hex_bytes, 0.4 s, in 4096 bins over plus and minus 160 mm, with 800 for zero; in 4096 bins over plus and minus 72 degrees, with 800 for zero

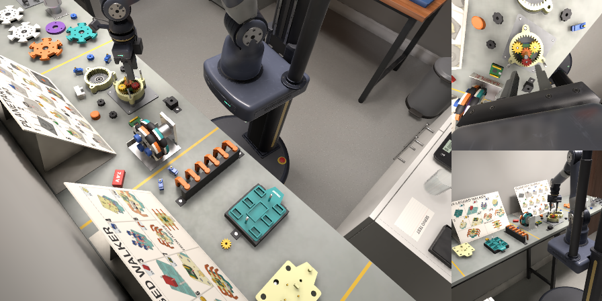R -250 679 716, 0 100 0, 1 0 100, 37. Base. Camera 1669, 5 84 54, 100 -6 0

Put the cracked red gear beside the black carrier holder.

80580682C800800800AA3800800800
